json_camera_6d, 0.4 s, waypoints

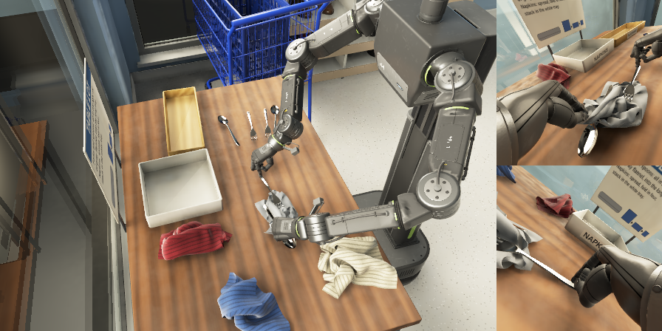R 43 31 1447, -6 79 61, -95 14 -28, 0, tips 18 37 67, 15 38 104, 5 36 62, -9 34 55, -19 32 51. L 107 188 1232, 9 30 95, 98 12 -13, 0, tips 13 -37 103, 18 -42 105, 4 -39 106, -11 -38 102, -23 -39 91. Base. Camera 1906, -3 -67 -74
{"right": {"position": [0.043, 0.031, 1.447], "rotation": [0.308, 0.595, -0.743, -0.949, 0.142, -0.281], "gripper": 0.000, "thumb": [0.018, 0.037, 0.067], "index": [0.015, 0.038, 0.104], "middle": [0.005, 0.036, 0.062], "ring": [-0.009, 0.034, 0.055], "little": [-0.019, 0.032, 0.051]}, "left": {"position": [0.107, 0.188, 1.232], "rotation": [0.159, -0.946, 0.283, 0.983, 0.125, -0.134], "gripper": 0.000, "thumb": [0.013, -0.037, 0.103], "index": [0.018, -0.042, 0.105], "middle": [0.004, -0.039, 0.106], "ring": [-0.011, -0.038, 0.102], "little": [-0.023, -0.039, 0.091]}, "base": [0.000, 0.000, 0.000]}

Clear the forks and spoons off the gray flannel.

{"right": {"position": [0.043, 0.039, 1.456], "rotation": [0.309, 0.594, -0.743, -0.949, 0.141, -0.282], "gripper": 0.000, "thumb": [0.018, 0.038, 0.068], "index": [0.014, 0.040, 0.104], "middle": [0.005, 0.036, 0.063], "ring": [-0.009, 0.034, 0.055], "little": [-0.019, 0.032, 0.050]}, "left": {"position": [0.107, 0.188, 1.232], "rotation": [0.159, -0.946, 0.283, 0.983, 0.125, -0.134], "gripper": 0.000, "thumb": [0.015, -0.052, 0.097], "index": [0.016, -0.029, 0.100], "middle": [0.004, -0.032, 0.102], "ring": [-0.011, -0.039, 0.102], "little": [-0.023, -0.039, 0.091]}, "base": [0.000, 0.000, 0.000]}
